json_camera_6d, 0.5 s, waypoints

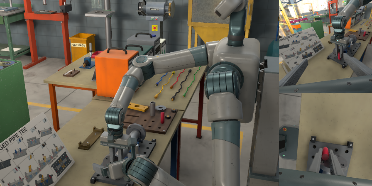R -101 337 1586, 2 92 38, -95 -11 29, 23. L -97 252 1286, -41 7 91, 89 -19 42, 128. Base. Camera 986, -1 -92 -38
{"right": {"position": [-0.101, 0.337, 1.586], "rotation": [-0.313, 0.368, -0.876, -0.950, -0.106, 0.295], "gripper": 0.023}, "left": {"position": [-0.097, 0.252, 1.286], "rotation": [-0.198, -0.980, -0.016, 0.890, -0.186, 0.416], "gripper": 0.128}, "base": [0.000, 0.000, 0.000]}

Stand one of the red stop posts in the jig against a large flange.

{"right": {"position": [-0.100, 0.348, 1.592], "rotation": [-0.313, 0.369, -0.875, -0.950, -0.106, 0.295], "gripper": 0.013}, "left": {"position": [-0.097, 0.252, 1.286], "rotation": [-0.197, -0.980, -0.015, 0.890, -0.185, 0.416], "gripper": 0.128}, "base": [0.000, 0.000, 0.000]}
